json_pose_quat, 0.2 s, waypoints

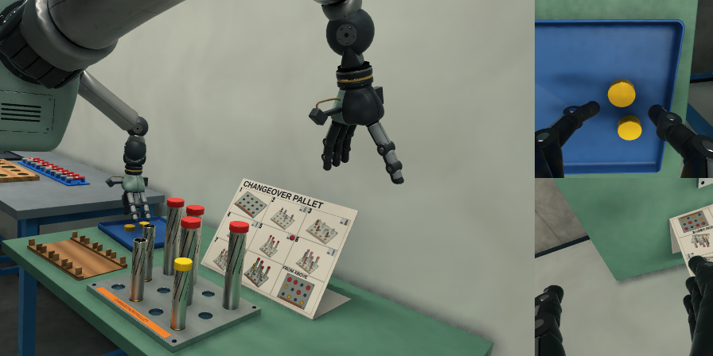R 562 -424 426, 35 0 -94, 1 100 0, 126, tips 0 -75 145, 23 74 147, 0 74 147, -23 74 147. L 463 537 66, -1 1 -100, -7 100 1, 51, tips 0 35 145, 23 -103 129, 0 -33 147, -23 -103 129. Base. Camera -34 -964 524, 57 80 -18, 82 -56 12
{"right": {"position": [0.562, -0.424, 0.426], "rotation": [0.177, 0.003, 0.984, 0.001], "gripper": 0.126, "thumb": [0.000, -0.075, 0.145], "index": [0.023, 0.074, 0.147], "middle": [0.000, 0.074, 0.147], "ring": [-0.023, 0.074, 0.147]}, "left": {"position": [0.463, 0.537, 0.066], "rotation": [0.003, 0.036, -0.999, -0.007], "gripper": 0.051, "thumb": [0.000, 0.035, 0.145], "index": [0.023, -0.103, 0.129], "middle": [0.000, -0.033, 0.147], "ring": [-0.023, -0.103, 0.129]}, "base": [0.000, 0.000, 0.000]}

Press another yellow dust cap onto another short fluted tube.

{"right": {"rotation": [0.177, 0.003, 0.984, 0.002]}, "left": {"position": [0.464, 0.537, 0.066]}}
